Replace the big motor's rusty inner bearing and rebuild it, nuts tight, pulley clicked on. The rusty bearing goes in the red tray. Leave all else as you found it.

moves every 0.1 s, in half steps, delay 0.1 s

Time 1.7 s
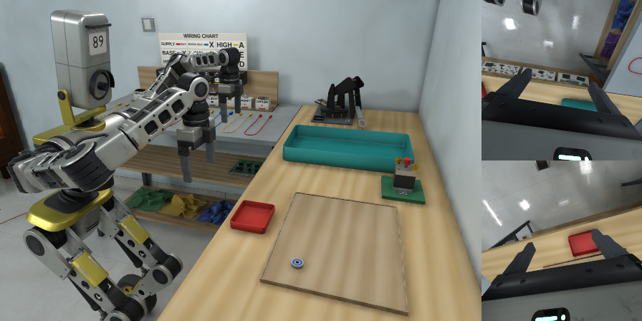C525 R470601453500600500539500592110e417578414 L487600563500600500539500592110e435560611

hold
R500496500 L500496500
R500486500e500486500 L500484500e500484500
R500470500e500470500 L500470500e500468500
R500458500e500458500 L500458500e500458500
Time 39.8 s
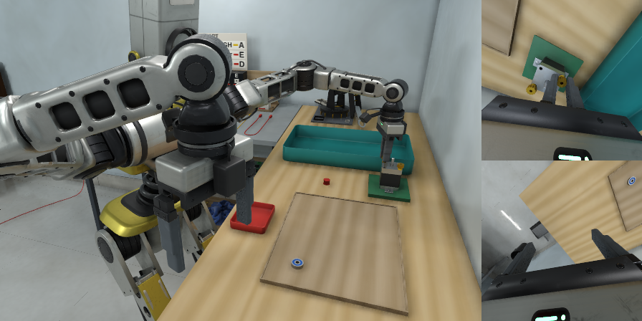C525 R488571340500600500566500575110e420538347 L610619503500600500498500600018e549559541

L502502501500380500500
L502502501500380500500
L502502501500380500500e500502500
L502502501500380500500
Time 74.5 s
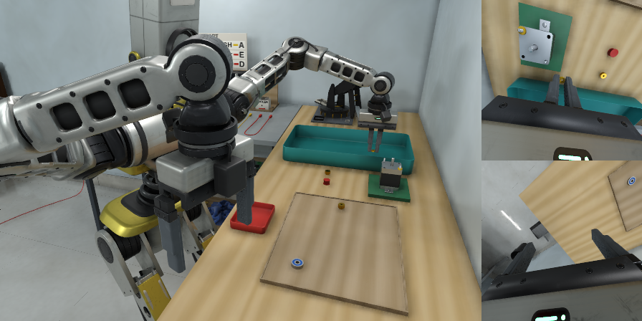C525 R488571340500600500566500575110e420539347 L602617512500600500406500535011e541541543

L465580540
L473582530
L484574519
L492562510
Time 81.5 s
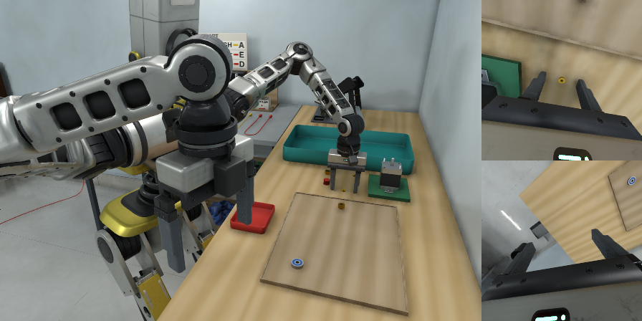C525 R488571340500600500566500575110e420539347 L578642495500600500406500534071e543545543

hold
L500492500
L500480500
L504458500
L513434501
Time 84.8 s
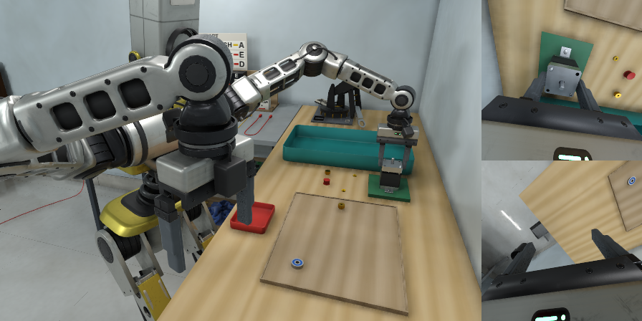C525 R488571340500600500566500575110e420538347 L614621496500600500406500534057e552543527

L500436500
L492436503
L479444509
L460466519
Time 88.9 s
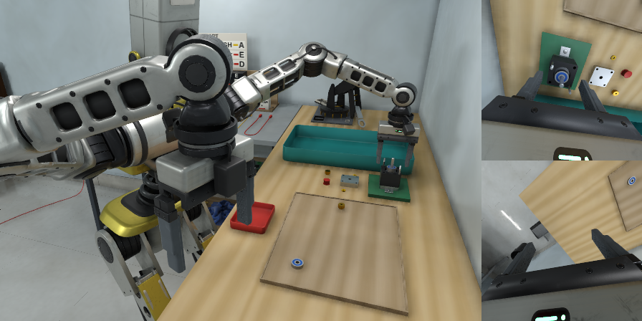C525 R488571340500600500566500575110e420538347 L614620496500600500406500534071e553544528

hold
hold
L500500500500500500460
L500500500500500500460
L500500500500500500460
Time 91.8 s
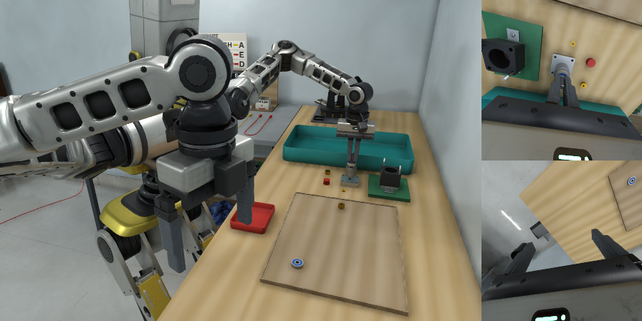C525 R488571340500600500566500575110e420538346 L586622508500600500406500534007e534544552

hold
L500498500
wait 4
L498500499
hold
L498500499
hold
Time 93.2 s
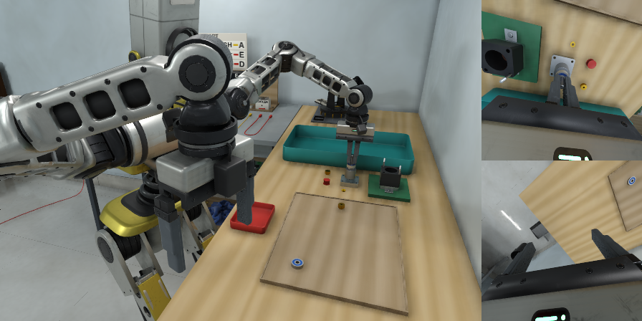C525 R488571340500600500566500575110e420538346 L586624508500600500406500534007e534545552

hold
L500502500
hold
hold
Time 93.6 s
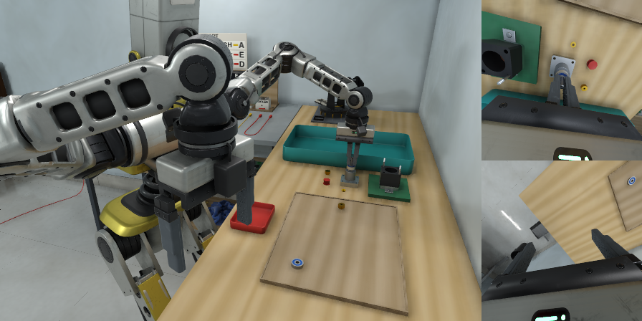C525 R488571340500600500566500575110e420538346 L586625508500600500406500534007e534545552

hold
L500500500500500500540
L498500499500500500540
L498500499500500500540
L500500500500500500528
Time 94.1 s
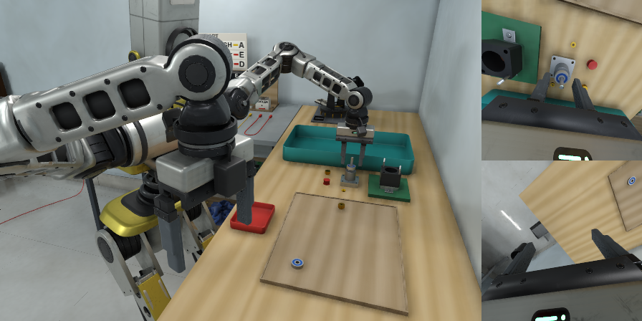C525 R488571340500600500566500575110e420538346 L586625508500600500406500534052e534545552

hold
hold
L500496500
L500484500
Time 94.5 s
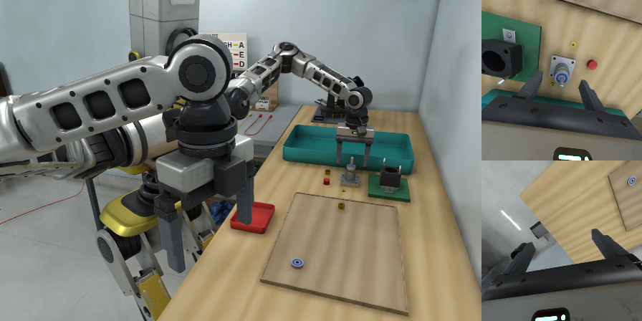C525 R488571340500600500566500575110e420538346 L586625508500600500406500534071e534545552

L508466497
L522446489
L537440483
L553454476e536522475
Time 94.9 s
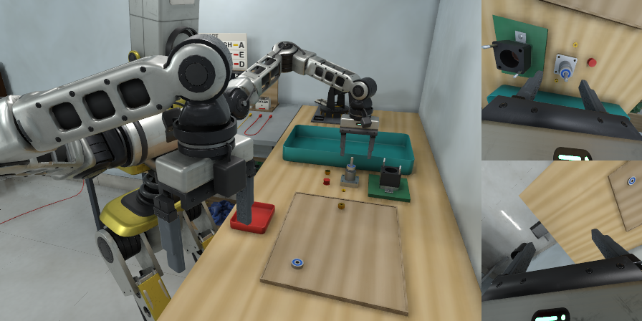C525 R488571340500600500566500575110e420538346 L589616506501600500406500534071e534545552

L560470474e543512463
L564488474e543486446
L568504471e542460426
L566524468e543468418
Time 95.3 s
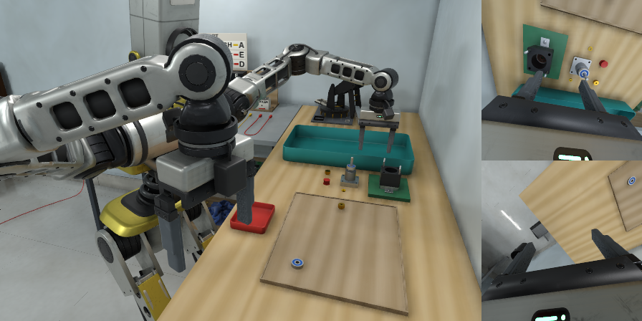C525 R488571340500600500566500575110e420538347 L602611501500600500406499534071e543546544

L557548471e540496432
L542568480
L523570490
L510562496e514516482
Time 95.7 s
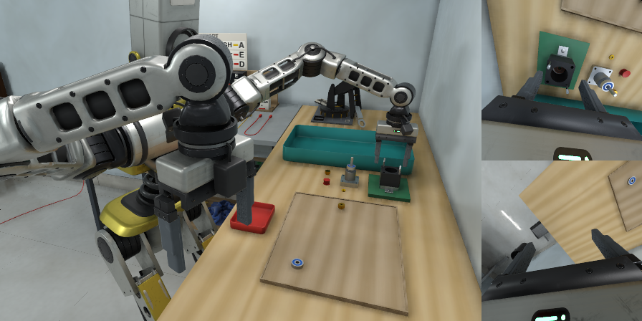C525 R488571340500600500566500575110e420539347 L613622496499600501406499534071e552544529

L503544499e509508488
L500528500
L500514500
L500506500
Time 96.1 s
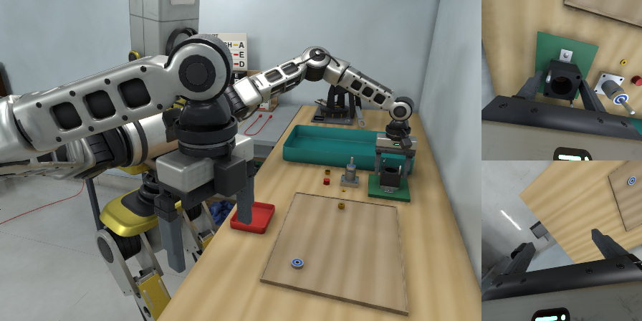C525 R488571340500600500566500575110e420538347 L614631496500600500406500534071e554547526

hold
hold
L500500500500500500460
L500500500500500500460
L500500500500500500460
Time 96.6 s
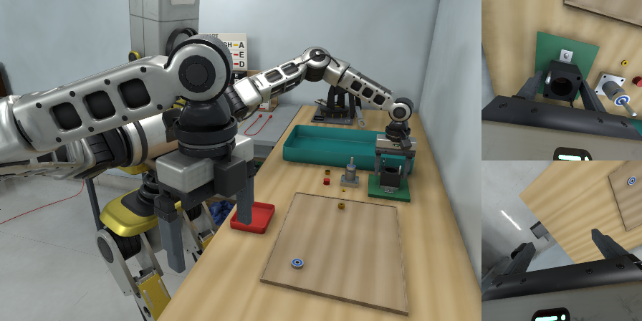C525 R488571340500600500566500575110e420538346 L614631496500600500406500534066e555547526

L500500500500500500490
L500500500500500500490
L500494500500500500490
L500486500
L500470500
L500450500
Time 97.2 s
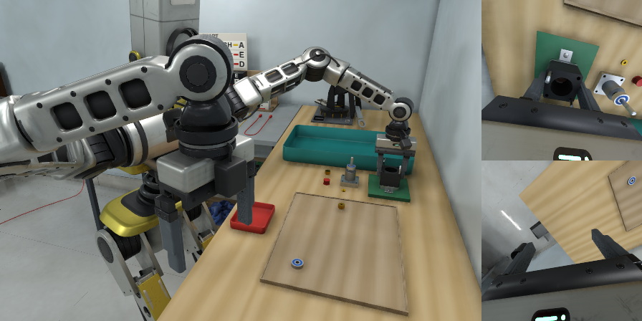C525 R489571340500600500566500575110e420538346 L614630496500600500406500534057e554547526

L500434500
L500428500
L501428498
L501430498
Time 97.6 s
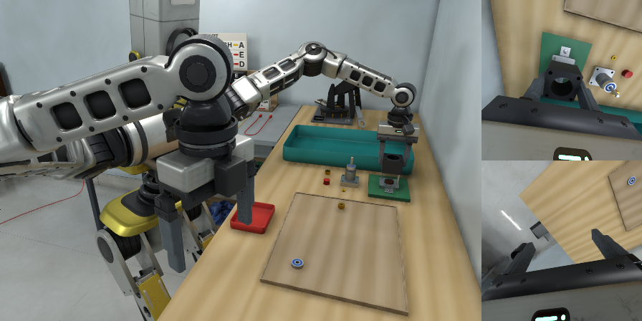C525 R488571340500600500566500575110e420538346 L614618496500600500406500534057e552543528

L493440491
L481458477
L470482458
L459508441
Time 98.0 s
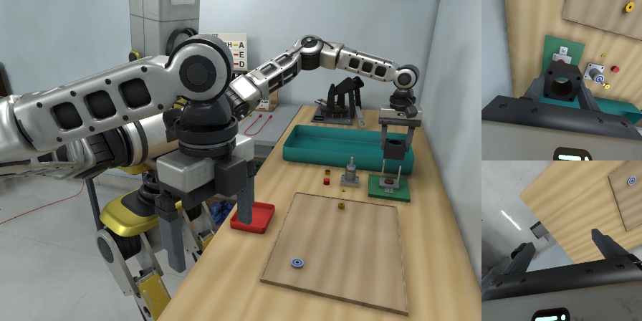C525 R488571340500600500566500575110e420538346 L612606494500600500406500534057e550538528

L450528431
L445542426e504486474
L445548426e508488464
L447554427
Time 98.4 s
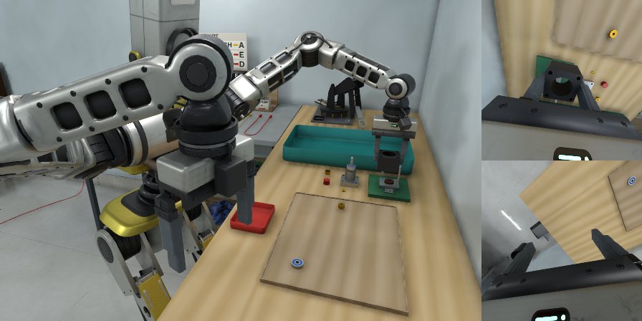C525 R488571340500600500566500575110e420538347 L601614477500600501406500534057e550535522

L448556430
L451558433
L458554442
L467550452
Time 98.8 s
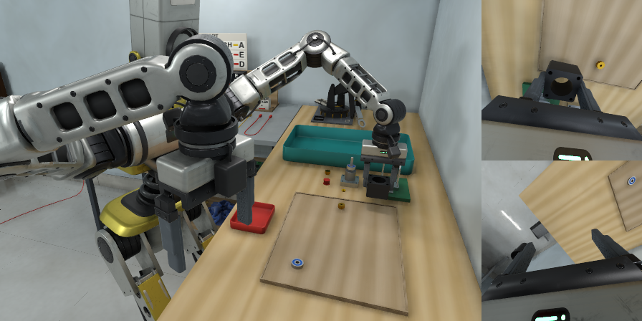C525 R488571340500600500566500575110e420538347 L591625464500600501406500534057e553535514

L478538470
L486526481
L493514491
L497506497
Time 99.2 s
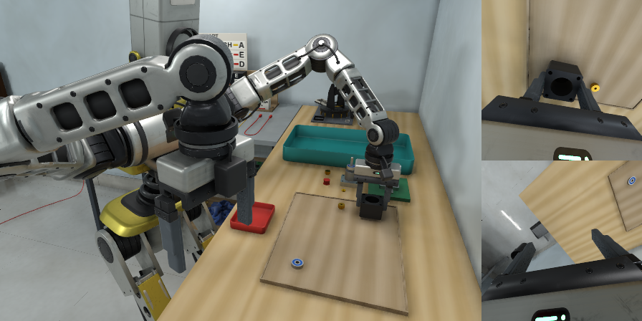C525 R488571340500600500566500575110e420538347 L586634457500600500406500534057e556537506

hold
hold
L500500500500500500515
L500500500500500500506
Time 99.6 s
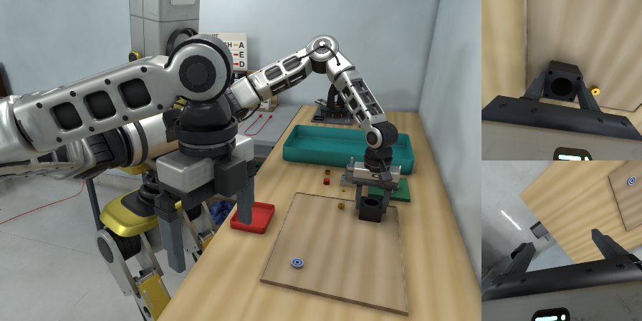C525 R488571340500600500566500575110e420538347 L585636456500600500406500534057e556537506

hold
hold
L499498502
L499488502
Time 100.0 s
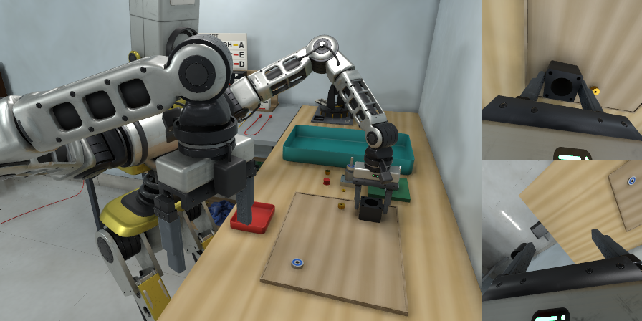C525 R488571340500600500566500575110e420538347 L585635456500600500406500534063e556537506

L501472503e496498520
L504452506e493496534
L511436515
L525434534
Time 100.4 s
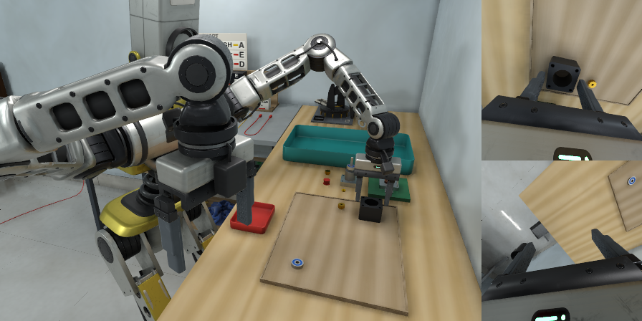C525 R488571340500600500566500575110e420538347 L586628457500600500406500534063e555536510

L539440552
L549454567
L554466575
L557478579
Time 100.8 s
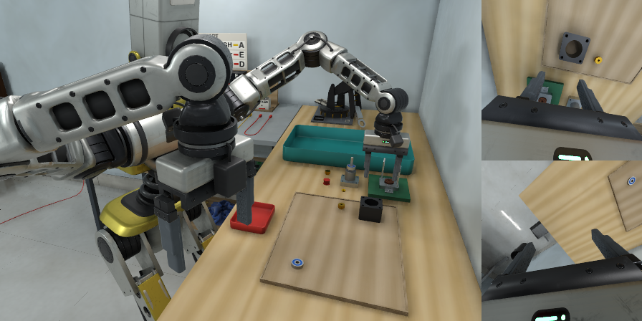C525 R488571340500600500566500575110e420538347 L595616469500600500406500534063e552535520

L557486579
L555494578
L553500573
L544506563
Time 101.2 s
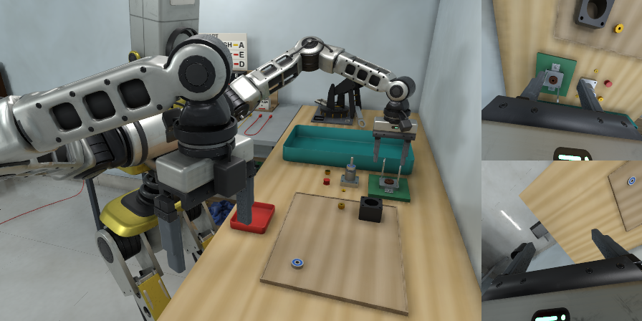C525 R488571340500600500566500575110e420538347 L607613486500600500406500534063e551540528

L535512548
L524514531
L513514516
L506510507500502500500
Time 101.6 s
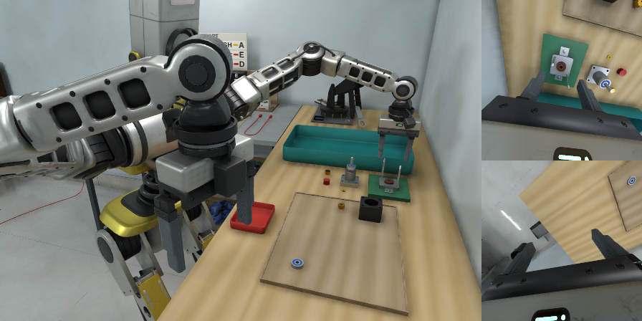C525 R488571340500600500566500575110e420538347 L614616496500600500406500534063e552544529

hold
hold
L498502499500500500476
L498508499
L500520500
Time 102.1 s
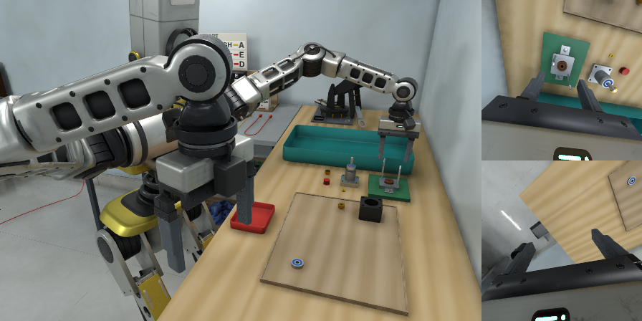C525 R488571340500600500566500575110e420538347 L614617496500600500406500535063e552544529

L500538500500498500500
L498554499
L498562499
L501560498
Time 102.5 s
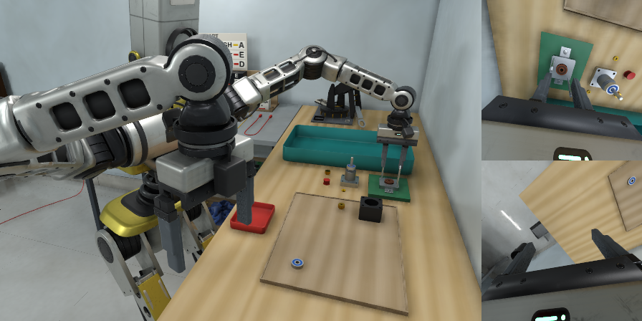C525 R488571340500600500566500575110e420538347 L613626496500600500406500534039e554548528

L501548498
L500532500
L500516500
hold
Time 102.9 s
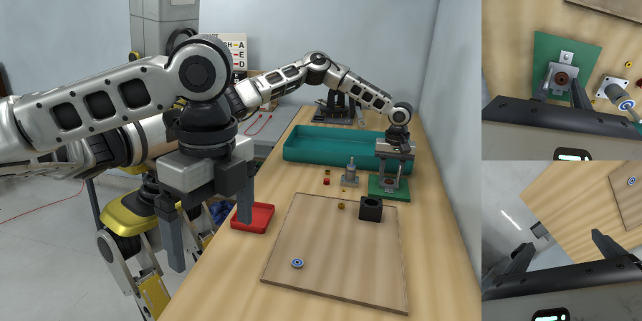C525 R488571340500600500566500575110e420538347 L614635496500600500406500534039e555551527

hold
hold
hold
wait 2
L500500500500500500461
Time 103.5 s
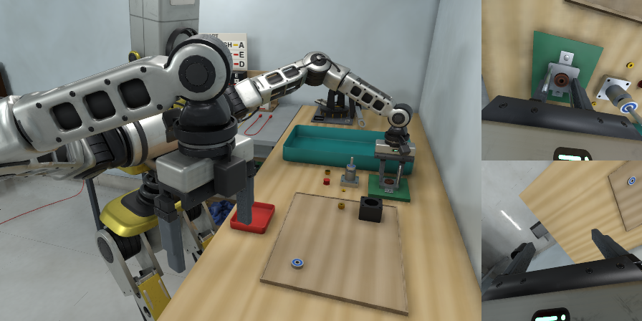C525 R488571340500600500566500575110e420538347 L614635496500600500406500534039e555551527

hold
hold
hold
L500496500
L500488500
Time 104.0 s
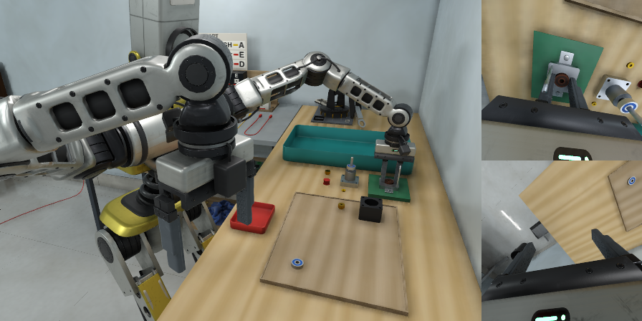C525 R488571340500600500566500575110e420538347 L614635496500600500406500534027e555551527

L500474500500502500500
L500456500
L498444499502504501500
L494438498502504501500
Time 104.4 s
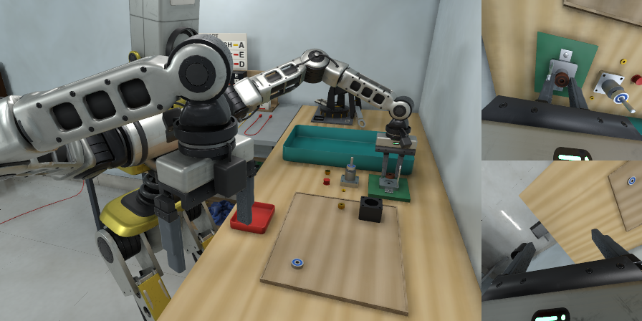C525 R488571340500600500566500575110e420538347 L614628496500600500406500535027e554549528

L481440493500504500500
L457450485500504500500
L432462475
L414472468500502500500e468480537
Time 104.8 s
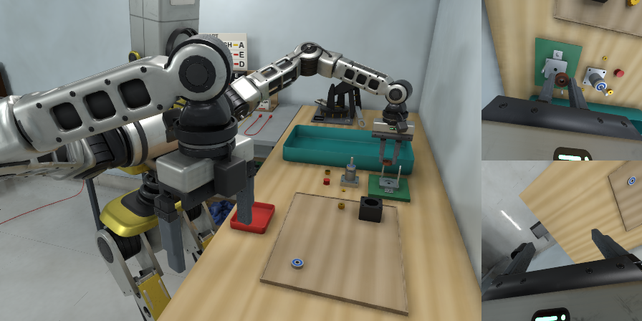C525 R488571340500600500566500575110e420538346 L607616493500600500408500538027e550544532

L405480464500504500500
L401486462
L401492462501504503500
L401498462
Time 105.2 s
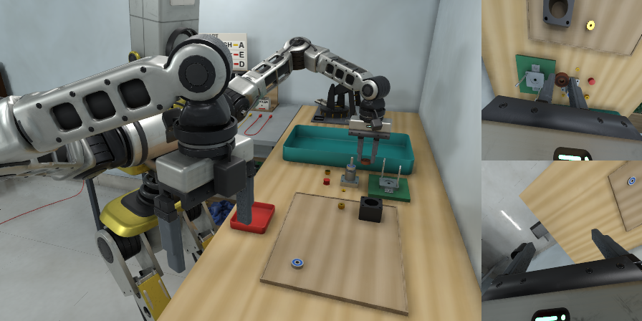C525 R488571340500600500566500575110e420539347 L587612485501600500408501540027e543541540

L401500462499504502500
L401504462
L403506463499502502500
L405510464499504502500
